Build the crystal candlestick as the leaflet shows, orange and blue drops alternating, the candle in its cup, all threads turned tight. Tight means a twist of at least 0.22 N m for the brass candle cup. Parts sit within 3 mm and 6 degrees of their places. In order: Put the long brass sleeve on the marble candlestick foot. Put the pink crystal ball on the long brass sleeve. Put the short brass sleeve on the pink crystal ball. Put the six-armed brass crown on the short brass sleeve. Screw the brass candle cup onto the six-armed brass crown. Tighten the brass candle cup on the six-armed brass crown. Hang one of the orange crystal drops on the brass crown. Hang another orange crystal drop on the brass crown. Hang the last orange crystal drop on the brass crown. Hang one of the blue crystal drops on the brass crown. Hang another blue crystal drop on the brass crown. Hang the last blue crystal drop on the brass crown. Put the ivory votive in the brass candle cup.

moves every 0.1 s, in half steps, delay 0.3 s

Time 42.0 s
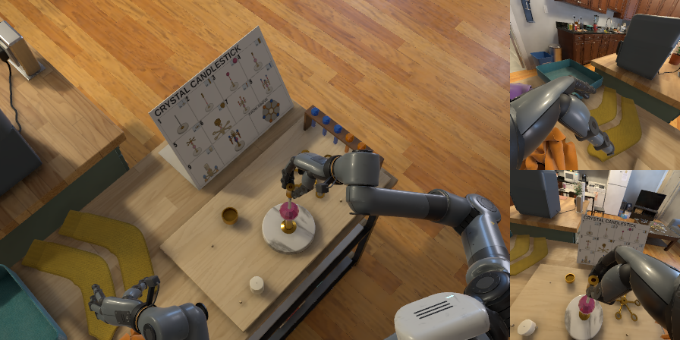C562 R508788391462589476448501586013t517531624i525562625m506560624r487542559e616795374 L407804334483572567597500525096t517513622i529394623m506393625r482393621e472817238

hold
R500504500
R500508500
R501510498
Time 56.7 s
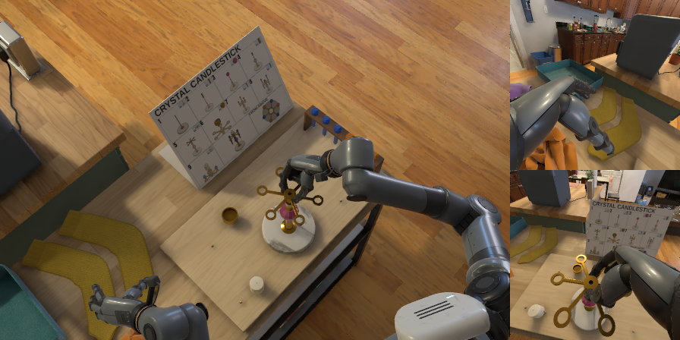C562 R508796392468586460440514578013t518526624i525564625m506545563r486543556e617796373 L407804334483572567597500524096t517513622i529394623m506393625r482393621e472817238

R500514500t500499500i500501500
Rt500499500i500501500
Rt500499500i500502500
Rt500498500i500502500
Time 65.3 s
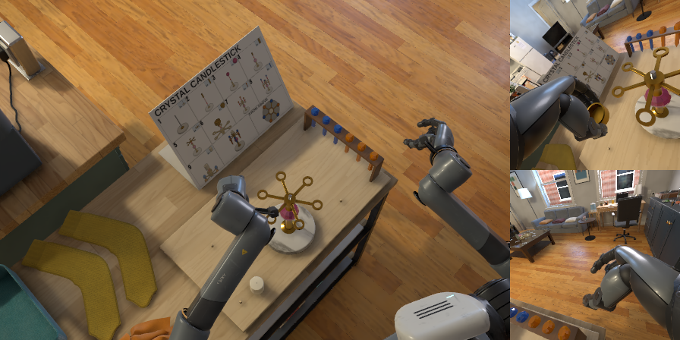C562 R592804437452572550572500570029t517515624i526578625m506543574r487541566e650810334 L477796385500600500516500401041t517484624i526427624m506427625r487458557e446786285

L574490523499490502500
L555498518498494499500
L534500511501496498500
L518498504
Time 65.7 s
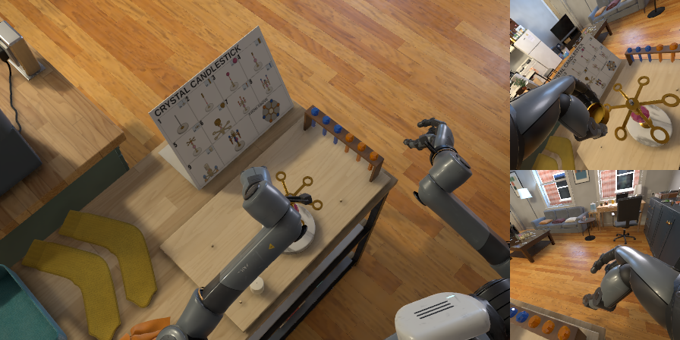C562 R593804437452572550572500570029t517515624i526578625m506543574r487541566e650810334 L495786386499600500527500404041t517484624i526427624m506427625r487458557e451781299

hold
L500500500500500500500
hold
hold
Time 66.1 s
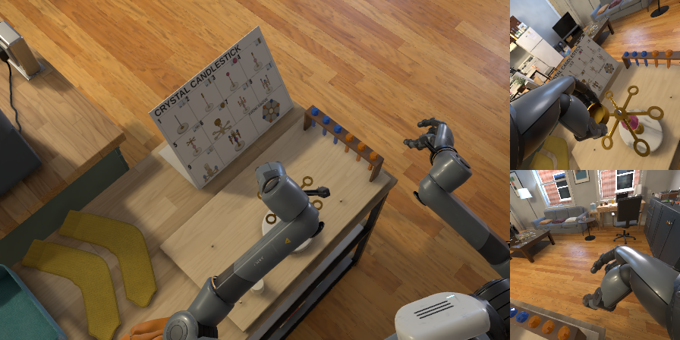C562 R592804437452572550572500570029t517515624i526578625m506543574r487541566e650810334 L500786388500600500529500404041t517484624i526427624m506427625r487458557e454781303

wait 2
L510498502t500489498r500499500
L521500506497500501500
L531500509
L534500511
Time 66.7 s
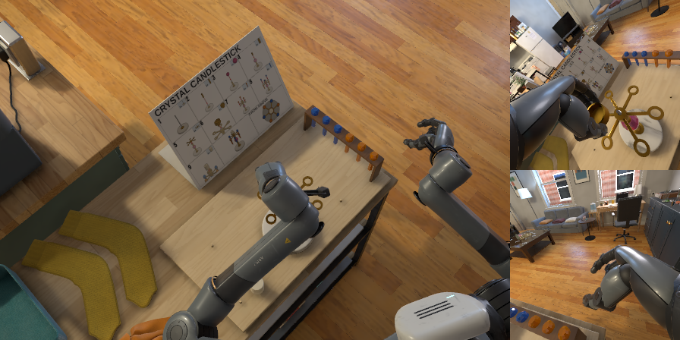C562 R592804437452572550572500570029t517515624i526578625m506543574r487541566e650810334 L499786388500600500529500404041t517484624i526427624m506427625r487458557e454781303

L529500509499500502500
L519500507
hold
L503498499
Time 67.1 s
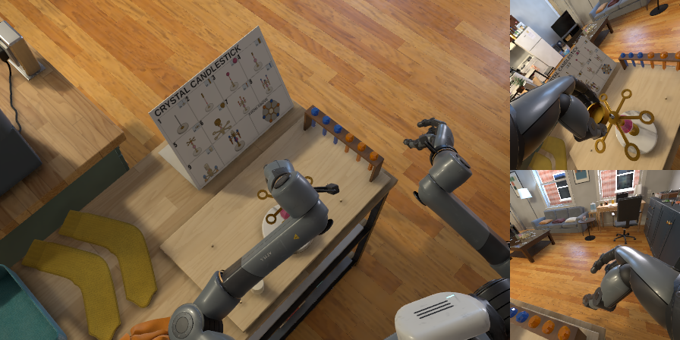C562 R592804437452572550572500570029t517515624i526578625m506543574r487541566e650810334 L505786390500600499529499404041t517484623i526427624m506426625r486457557e457780307

hold
hold
L500500500
L500504500
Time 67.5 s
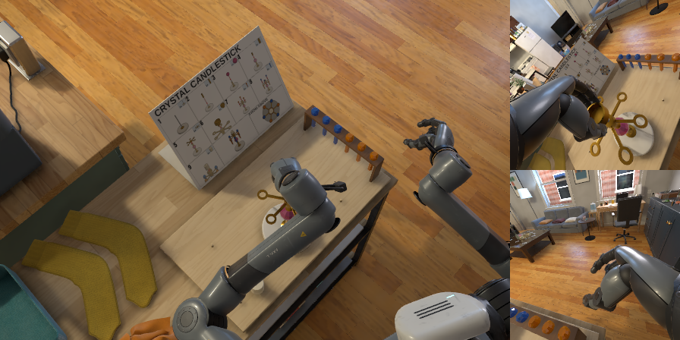C562 R592804437452572550572500570029t517515624i526578625m506543574r487541566e650810334 L508786390499600499529499404041t517484623i526427624m506426625r486457557e458780309

L500508500
L500508500
L500508500
L500508500
L500508500
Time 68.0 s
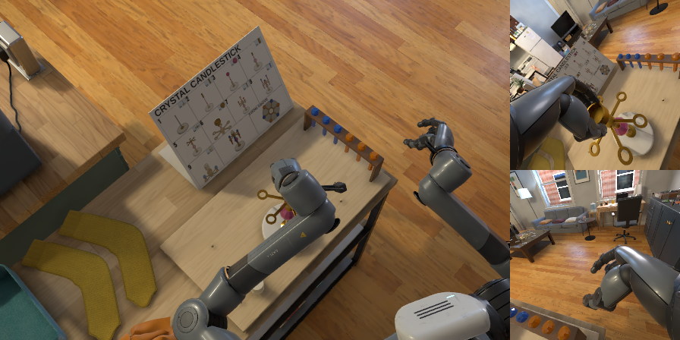C562 R592804437452572550572500570029t517515624i526578625m506543574r487541566e650810334 L508787390499600499529499404041t517484623i526427624m506426625r486457557e458780309

L500508500
L499508497
L499508497
L500508500
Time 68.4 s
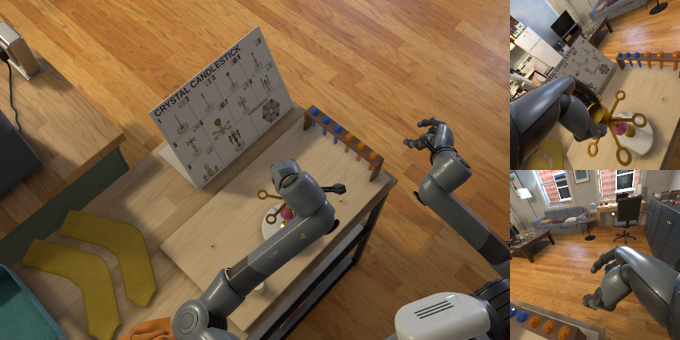C562 R592804437452572550572500570029t517515624i526578625m506543574r487541566e650810334 L508789391499600499529499404041t517484623i526427624m506426625r486457557e458781308

L500498500500500500500
hold
hold
hold
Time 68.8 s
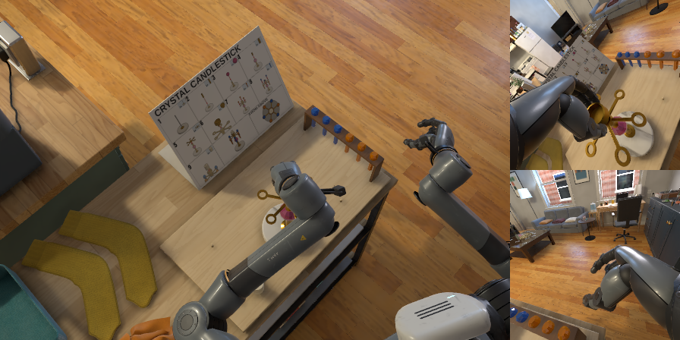C562 R592804437452572550572500570029t517515624i526578625m506543574r487541566e650810334 L508791391499600499529500404041t517484623i526427624m506427624r486457557e458782308

hold
hold
L498500499499508497500
L498500499499522497500t501486498i500506499m500507498
L501500498501544498500
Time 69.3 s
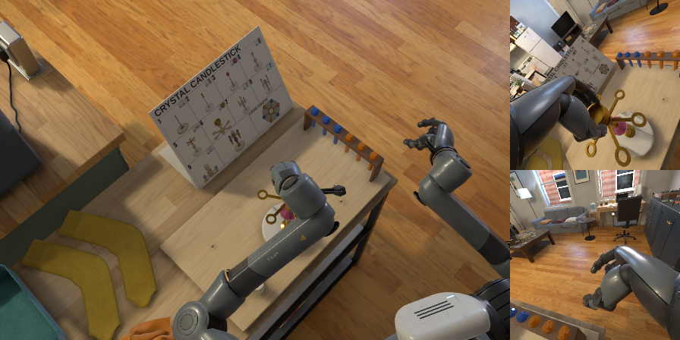C562 R592804437452572550572500570029t517515624i526578625m506543574r487541566e650810334 L508790391499600499529500404041t517484623i526427624m506427625r486457557e458782308

L501500498501564498500
L501500498501584498500
L501498498500598500500
L501498498500604500500
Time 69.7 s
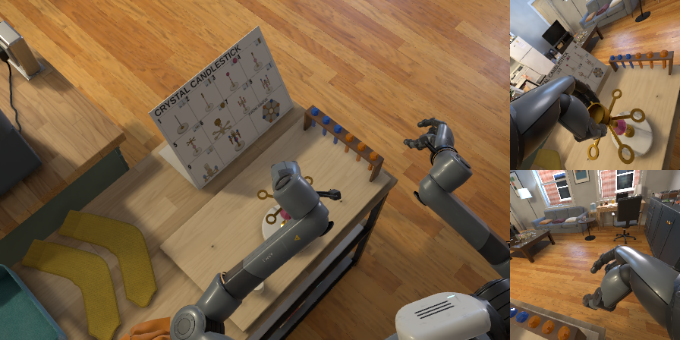C562 R593804437452572550572500570029t517515624i526578625m506543574r487541566e650810334 L508790391499600499513499401041t517484623i526427624m506427624r486457557e456782305

L500498500501604498500
L498498499501604498500
L498498499501606498500
L500498500500606500500
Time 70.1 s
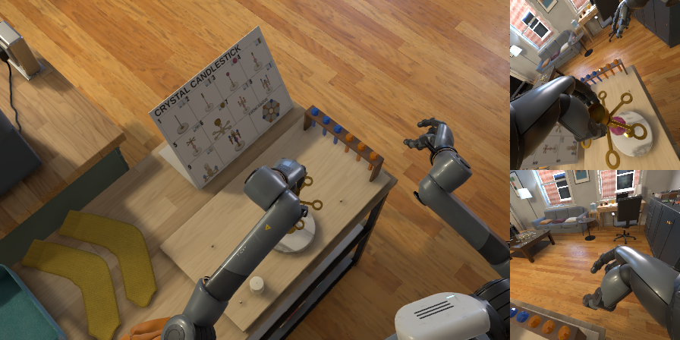C562 R592804437452572550572500570029t517515624i526578625m506543574r487541566e650810334 L508791390499600499447498415041t517484623i526427624m506427624r486457557e452781302

L500496500502602501500
L500496500502592501500
L500498500500576500500t500490499i500505500m500505499e536446547
L499498502499548502500t500497500i500502500m500502500
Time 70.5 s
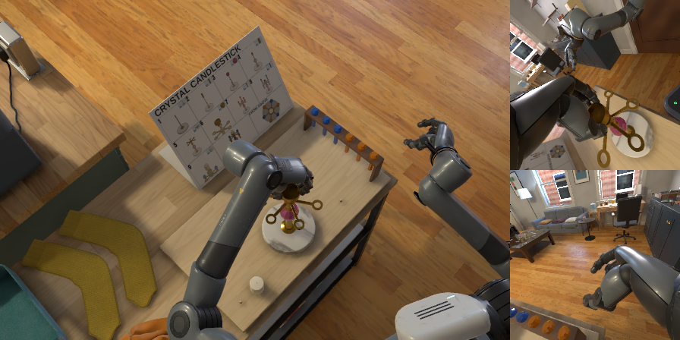C562 R592804437452572550572500570029t517515624i526578625m506543574r487541566e650810334 L508791390499600500403499477041t518484623i526427624m506427624r486457557e457775310

Lt500501500i500499500m500499500e503466510
L500498500499476502500t499501500e473484481
L499498502498438499500t499502500i500498500m500498500
L498500499498412499500i500498500m500498500
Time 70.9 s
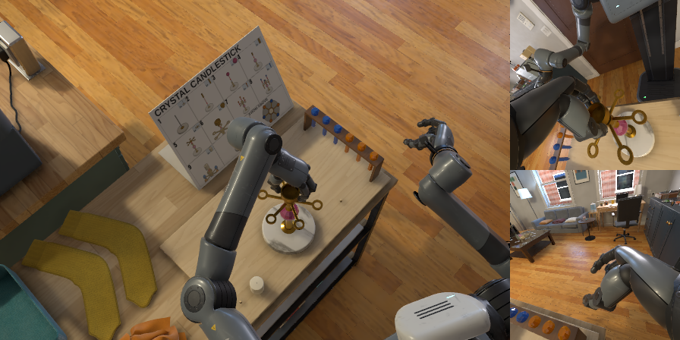C562 R592804437452572550572500570029t517515624i526578625m506543574r487541566e650810334 L508791390500600501405499532042t519485624i526426625m506426625r486457557e464765319

L498500499498396499500t500502500m500498500
L501500498500392500500t500500499
L501502498500390500500t500499500i500499500m500499500
L503502499501390498500m500498500r500501501
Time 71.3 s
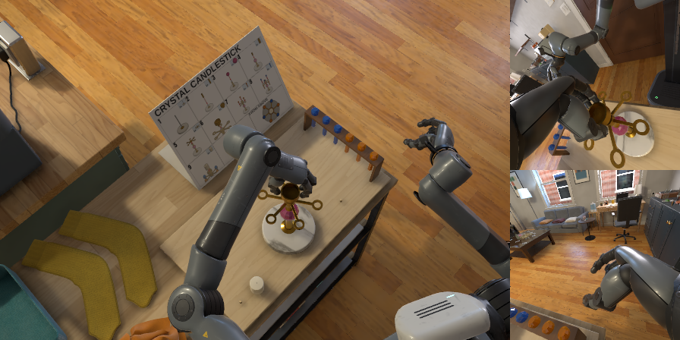C562 R592804437452572550572500570029t517515624i526578625m506543574r487541566e650810334 L508791390499600500400499494046t518486624i526424625m506425625r486457557e456767312

L502502501501390498500i500499500m500498500r500501505
L500502500500390500500t499499500i500499500
L500502500500390500500i500499500r500501505
L501500503500390500500r500501505
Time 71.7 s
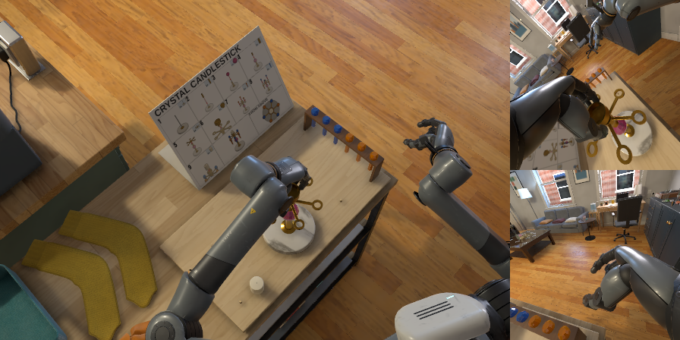C562 R592804437452572550572500570029t517515624i526578625m506543574r487541566e650810334 L508791390499600499444499417047t518486623i526423625m506422625r486457557e446769299

L499500502499388502500r500501504
L497500501499388502500r500501503e550486566
L499500502497388501500e551452568
L498500499497388501500e550416566
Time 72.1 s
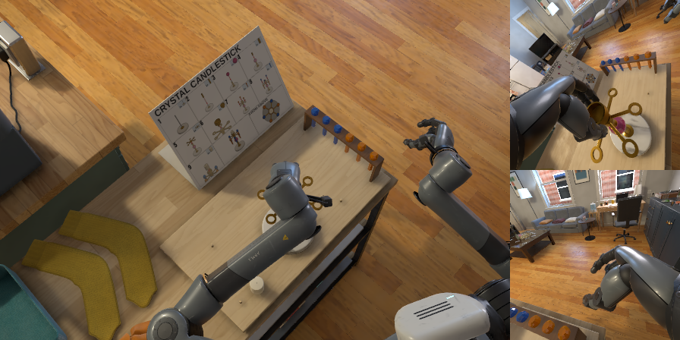C562 R592804437452572550572500570029t517515624i526578625m506543574r487541566e650810334 L508791390501600499522499402048t517486623i526422625m506422625r487459564e451769306

Re497502501 L498498499499390504500e553390558
L496496499499400504500e554384544
L496494499499418502500t500497500i500503500m500503500e553396530
L498496499499450502500t500499500i500505500m500505500e537436516
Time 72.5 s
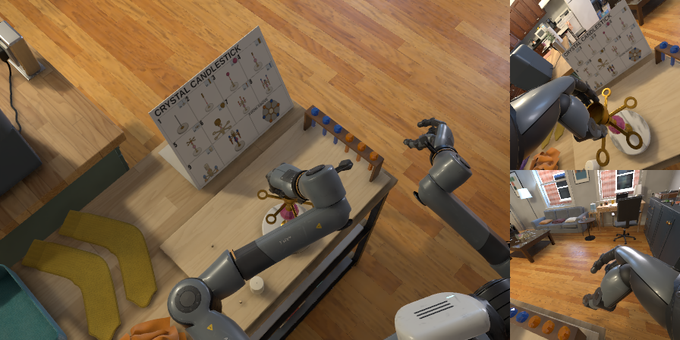C562 R592804437452572550572500570029t517515624i526578625m506543574r487541566e650810334 L508791390502600499581498441048t517486623i526422625m506422625r487460566e459760316

L498496499498478499500m500505500e519470507
Li500505500m500505500
L498500499t500499500i500501500m500501500
Lt501492499i500502499m500502499r500500499
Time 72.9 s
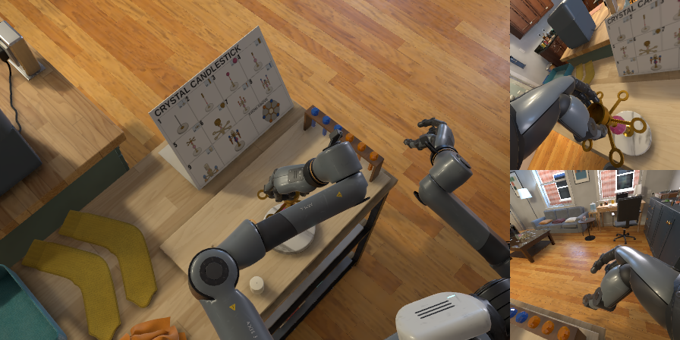C562 R593804437452572550572500570029t517515624i526578625m506543574r487541566e650810333 L508791390501600500600499495045t517485623i526424625m506424625r487460566e469740323

Lt501487498i500503499m500503498r500500497
L500500500500506500500t501485498i500505499m500505498e499492497
L500498500502532501500i500506499r500500497e489460483
L498498499502562501500i499507499m500506499r500500497e473440464
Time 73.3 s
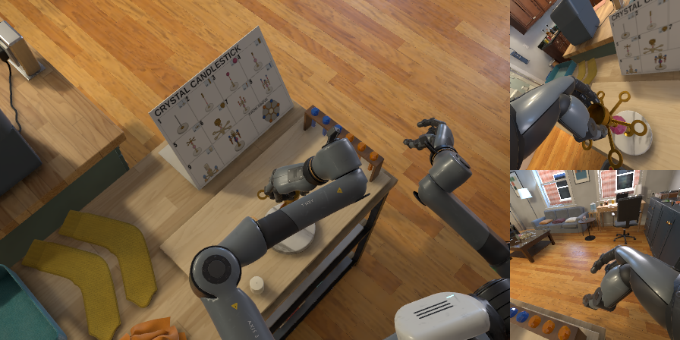C562 R592804437452572550572500570029t517515624i526578625m506543574r487541566e650810333 L507791390501600499600499498043t517486623i526426625m506427625r487460566e470739323

L498498499502588501500
L500498500500604500500r500500497
L500498500501610498500
L500498500503612499500r500499497
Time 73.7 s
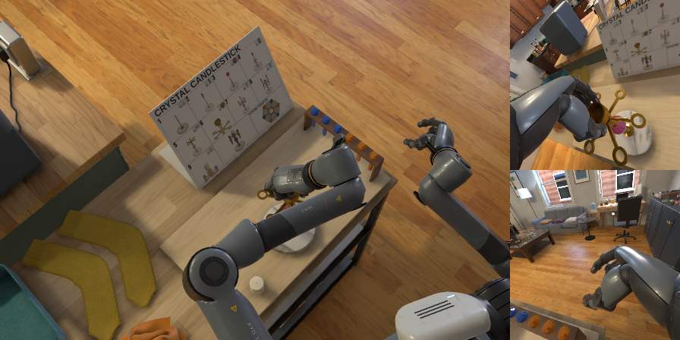C562 R593804437451572550572500570029t517515624i526578625m506543574r487541566e650810333 L508791390500600500594499467041t517483623i526427624m506427624r487460562e464731316

L501498498503612499500e439516428
L501498498503610499500
L501496498503604499500r500499499
L501496498503600499500e477508464
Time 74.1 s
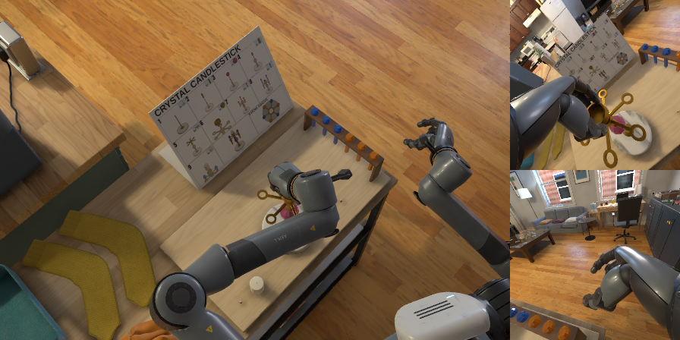C562 R592804437452572550572500570029t517515624i526578625m506543574r487541566e650810333 L508791391500600499551499414040t517483623i526427624m506427625r487459559e453733306

L500496500503594497500
L500496500503590497500
L500494500503590499500
L499496502502594501500e509558538
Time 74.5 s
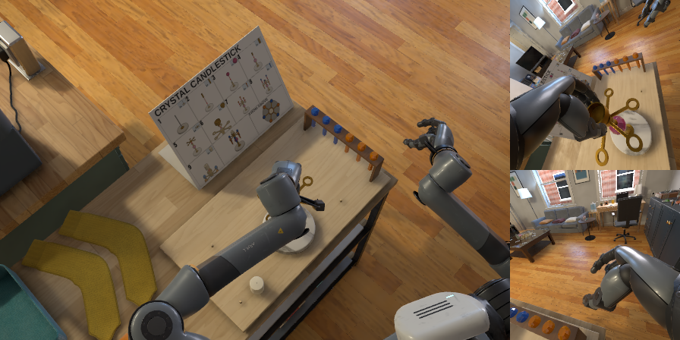C562 R592804437452572550572500570029t517515624i526578625m506543574r487541566e650810334 L508791390498600498475498403040t517483623i526426625m506426625r487458557e445735296

L499496502502600501500
L500496500501606498500
L500496500501606498500
L502496501500596500500t499488499m500507498r500499499e562512574
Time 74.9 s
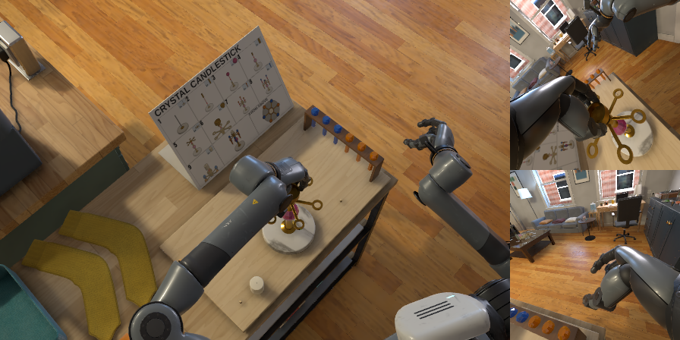C562 R592804437452572550572500570029t517515624i526578625m506543574r487541566e650810333 L508791390498600500415498448040t518483623i526426625m506426625r487458557e447745302

L502496501500580500500t499491499i500506499m500505498
L500496500500552500500t500497500i500502500m500502500r500501500
L500496500500518500500t500501500i500499500m500499500r500501501
L500496500498476499500i500499500m500499500
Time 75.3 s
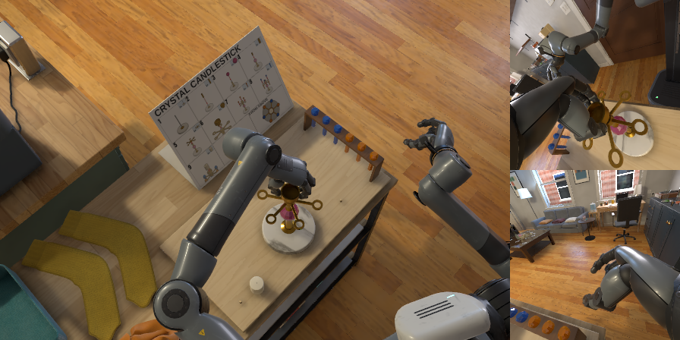C562 R592804437452572550572500570029t517515624i526578625m506543574r487541566e650810333 L508791390499600501401499511040t518483623i526426625m506426625r486458557e455750313

L500496500498440499500t500502500i500498500m500498500e458492459
L500498500498412499500t500502500i500498500m500497500
L499500497499396497500i500498500
L499502497501394498500i500498500m500498500e449466425
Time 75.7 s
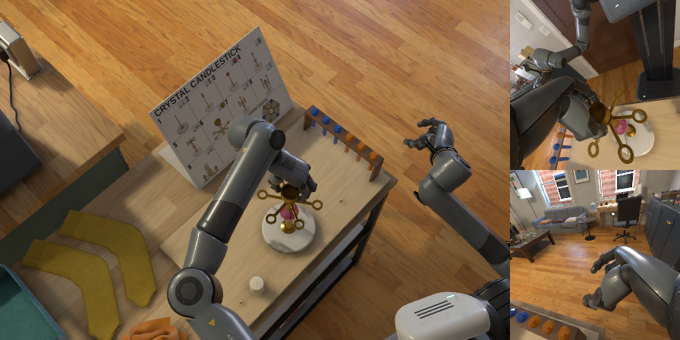C562 R592804437452572550572500570029t517515624i526578625m506543574r487541566e650810334 L508791390499600501403499525044t518485624i526424625m506425625r487458557e459750316

L501500498501398498500t500499500m500498500r500501504
L503500499499404497500t499499500r500501505
L503500499499406497500r500501505
L503502499500406500500r500501505e496486488
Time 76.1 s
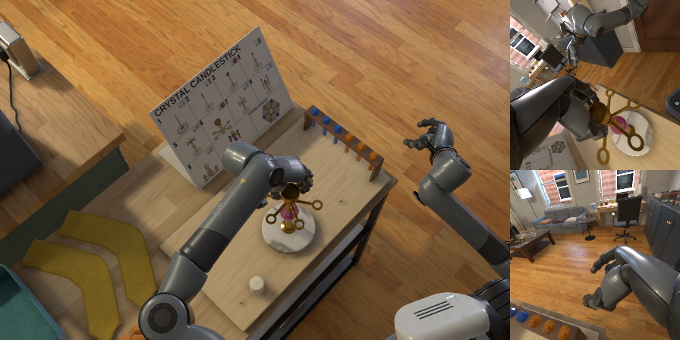C562 R592804437452572550572500570029t517515624i526578625m506543574r487541566e650810334 L508791390498600499410498456048t518486624i526422625m506422625r487458557e447745302

L501502498500404500500r500501504e502510507
L500502500500400500500r500500503
L499502502500394500500
L501502503499390502500
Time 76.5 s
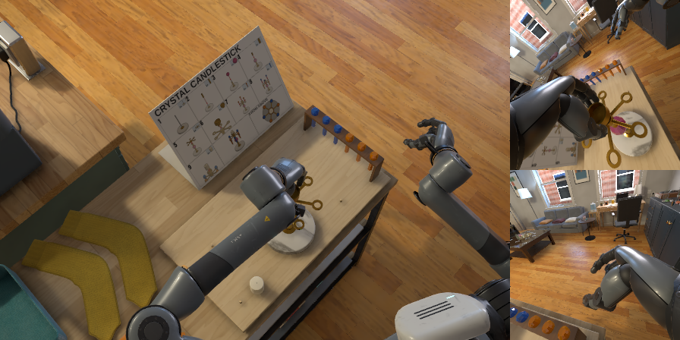C562 R592804437452572550572500570029t517515624i526578625m506543574r487541566e650810334 L508791390499600498461498408048t517485624i526421625m506421625r487460563e444738295

L499502502497388501500e556486572
L499500502497388501500e567474572
L498500499499388504500e574476570
L499500497497392503500e580460560
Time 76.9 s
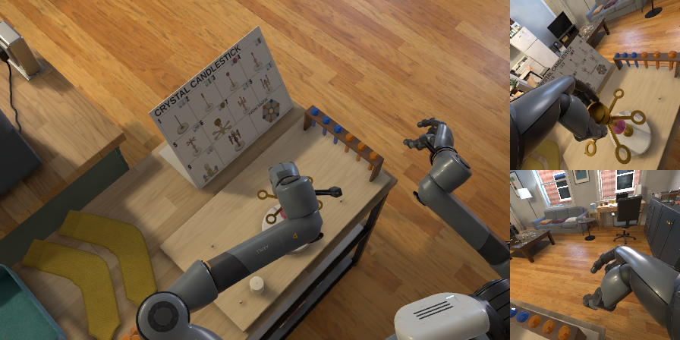C562 R592804437452572550572500570029t517515624i526578625m506543574r487541566e650810334 L508791390501600499536499407048t517485624i526421625m506421625r487460566e449739303

L501500498497404501500e586436545
L500496500499426502500t500496500i500504500m500505500e577434529
L500496500499456502500t500499500i499505500m500506500e552456515
L499498497497482501500i499505500m500506500
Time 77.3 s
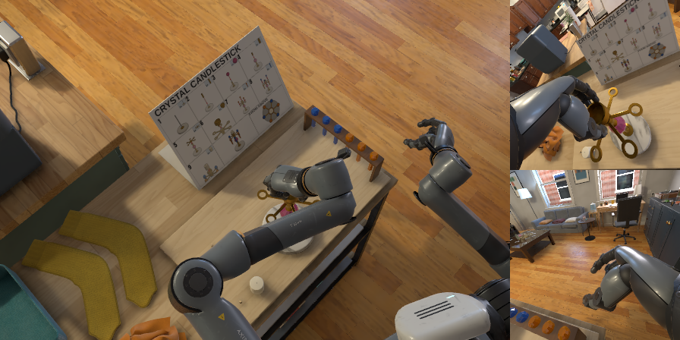C562 R592804437452572550572500570029t517515624i526578625m506543574r487541566e650810334 L508791390502600500592498462049t517486624i526421625m506421625r487460566e464733317

Lt500501500i499506500m500501499
L498498499500500500500t500498500i500501500m500502499
Lt500492499i500502499m500503499r500500499
Lt501486498i500504499m500506499r500500497
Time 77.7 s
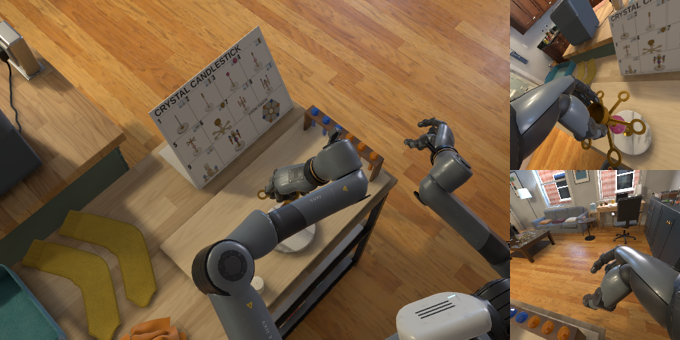C562 R593804437452572550572500570029t517515624i526578625m506543574r487541566e650810333 L508791390501600500600499498043t517485624i526426625m506426625r487460566e475724321

Lt501485498i500506499m500506498
Lm500507498r500500497
Lt501486498i499507499m500508498r500500497
hold
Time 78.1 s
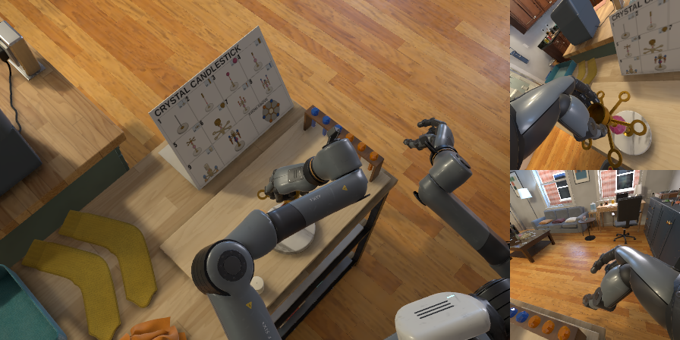C562 R592804437452572550572500570029t517515624i526578625m506543574r487541566e650810333 L508791390501600500600499498041t516484624i526426625m506427625r487460565e475724321

Lt501485498r500500497
hold
Lm500507498r500499497
hold
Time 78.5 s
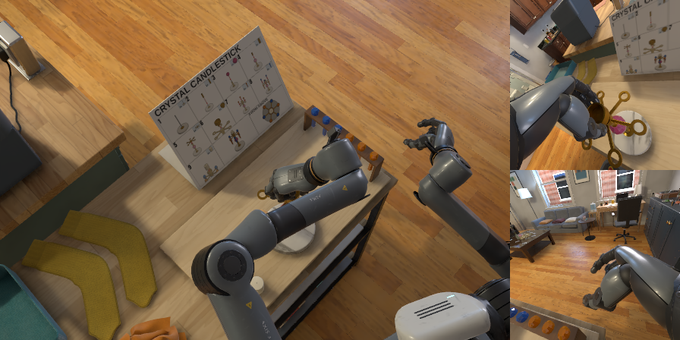C562 R592804437452572550572500570029t517515624i526578625m506543574r487541566e650810333 L507791390501600500600499498040t517484624i526427625m506427624r487460561e475724321

L499498497500522500500
L498498499500554500500r500499499e469486474
L498498499502582501500
L498498499503600499500
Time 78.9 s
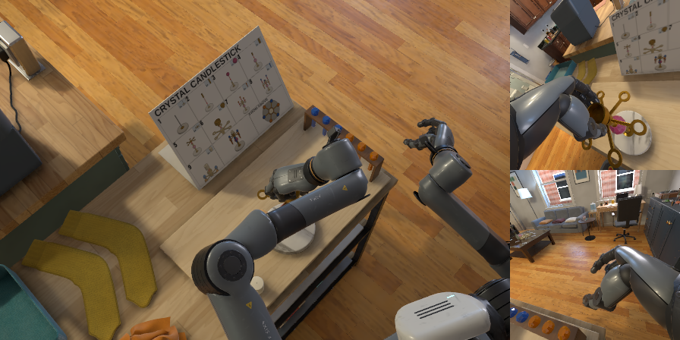C562 R592804437452572550572500570029t517515624i526578625m506543574r487541566e650810333 L507791390501600500600499496040t517484624i526427625m506427624r487459558e475724321

L500498500501610498500e428498435
L501498498502612501500
L501498498503612499500
L501498498503610499500e442518433
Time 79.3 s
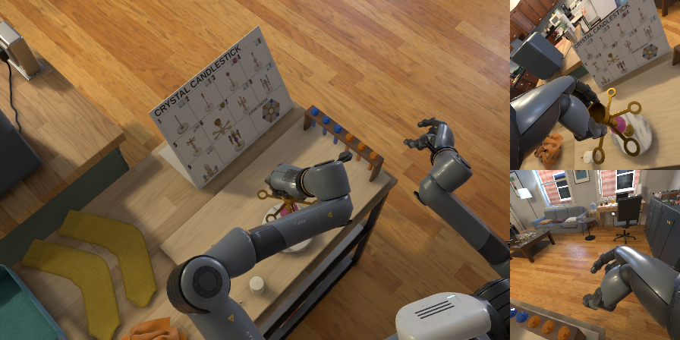C562 R592804437451572550572500570029t517515624i526578625m506543574r487541566e650810333 L508791391501600499572499430040t517484624i526427625m506427624r487458557e461722309

L501496498503606499500
L501496498503596499500e476500461
L500496500503588497500
L500494500503584497500
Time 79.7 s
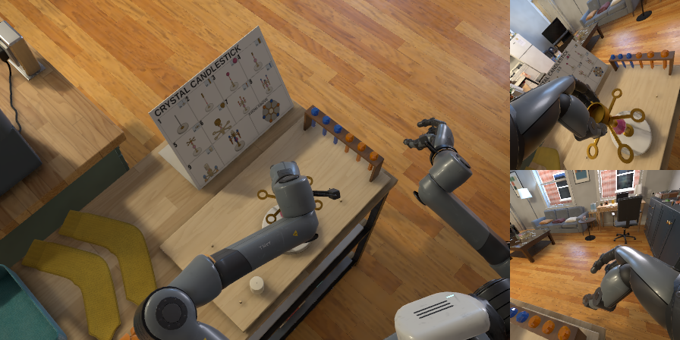C562 R592804437452572550572500570029t517515624i526578625m506543574r487541566e650810334 L508791390499600498509498400040t517483624i526426625m506427625r487458557e451724299

L500494500504580500500t499487498r500499499e486546508
L500496500504582501500e485580522
L500496500502592501500e495606541
L497496501501600498500
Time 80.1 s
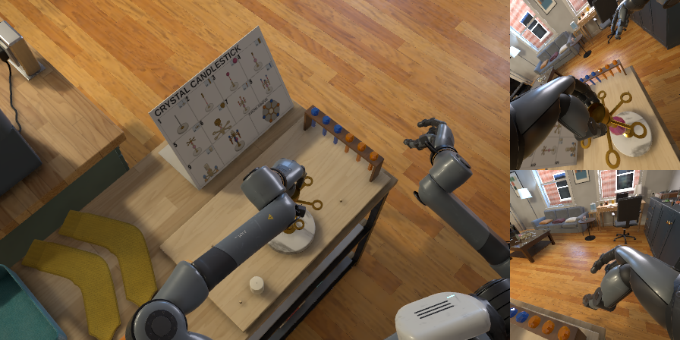C562 R592804437452572550572500570029t517515624i526578625m506543574r487541566e650810333 L508791390498600499441498419040t517483624i526426625m506427625r486458557e447729295

L497496501501606498500
L500496500500604500500
L500496500500594500500
L500496500500576500500t500492499i500505499m500506499
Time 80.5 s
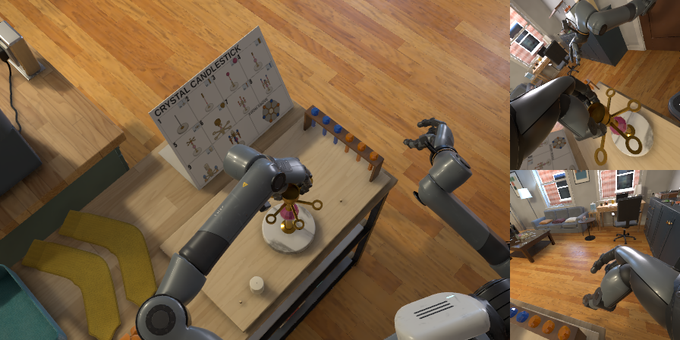C562 R592804437452572550572500570029t517515624i526578625m506543574r487541566e650810333 L508791390498600500402499479040t516483624i526426625m506426625r486457556e449747306

L500496500500544500500t500498500i500501500m500501500
L500496500500508500500t500501500i500499500m500499500
L500496500498468499500t500501500i500499500m500499500e479490482
L499498502498434499500t500502500i500498500m500498500
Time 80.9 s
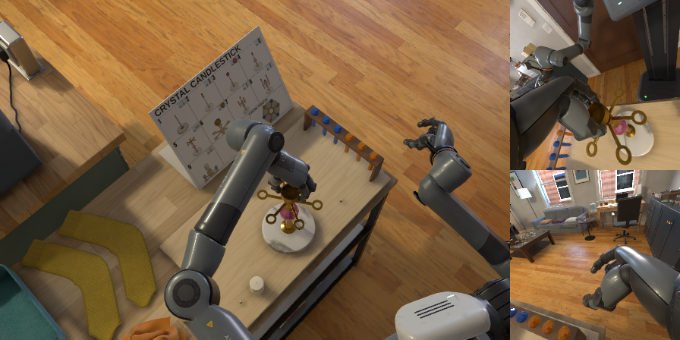C562 R592804437452572550572500570029t517515624i526578625m506543574r487541566e650810333 L508791390499600501405499530041t517483624i526426625m506426625r486457556e458750316

L498498499498408499500t500502500i500498500m500497500
L498500499501394498500t500503500i500497500m500497500e439474422
L501500498501394498500t500502500
L501500498499400497500t500501500i500498500m500498500r500500501
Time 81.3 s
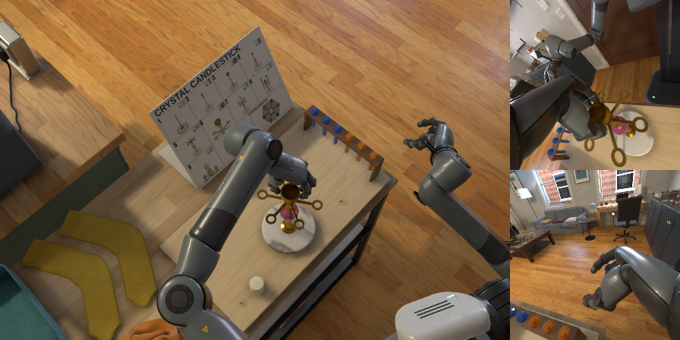C562 R592804437452572550572500570029t517515624i526578625m506543574r487541566e650810333 L508791390498600500400498500045t517485624i526423625m506424625r486457556e455748312

L503500499499406497500t500499500r500502504
L503502499501410498500r500503506
L503502499500408500500t500498500i500501500r500502507e496488488
L501502498498404499500r500501506
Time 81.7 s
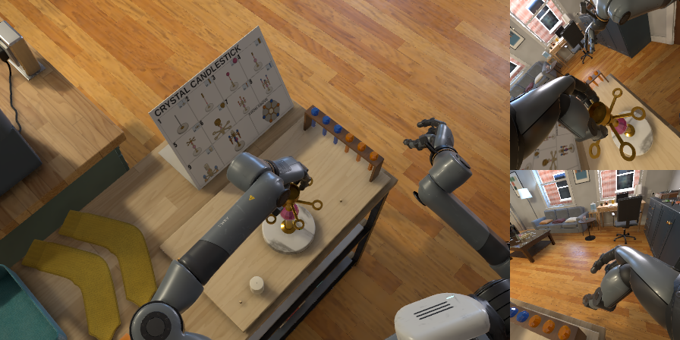C562 R592804437452572550572500570029t517515624i526578625m506543574r487541566e650810334 L507791390498600499428498431050t517487624i526421625m506421625r486457557e445741298

L500504500498400499500
L499502502500394500500m500501500r500500502
L499502502499390502500m500501499r500500501
L499500502499388502500
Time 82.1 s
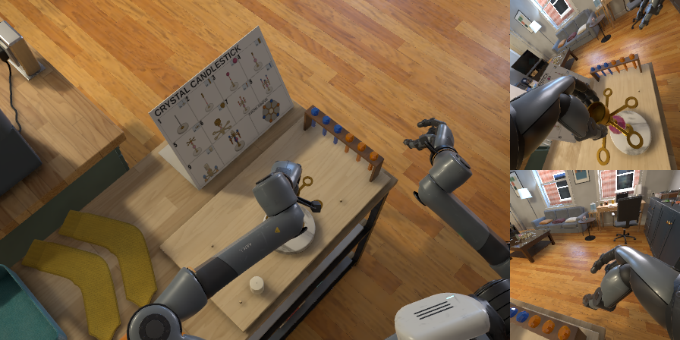C562 R592804437452572550572500570029t517515624i526578625m506543574r487541566e650810334 L508791390500600498489498401049t517486624i526421625m506421625r487460565e445738296

L499500502499388502500e568480575
L500500500497388503500
L500500500497392503500e581468562
L501500498497406501500e583446546
